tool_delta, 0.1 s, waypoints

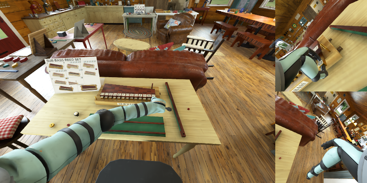R 475 141 322, 0 100 0, 53 0 85, 81, tips 13 -10 103, 18 89 104, 3 90 105. L 117 596 424, -1 99 14, 4 14 -99, 6, tips 15 -26 90, 15 -50 92, 6 -38 53. Base. Camera 1450, 0 73 69, 100 1 0

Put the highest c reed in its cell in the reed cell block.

R500500500500500499500 L501495496509500502503t500502500i500497500m500500501 B499500500
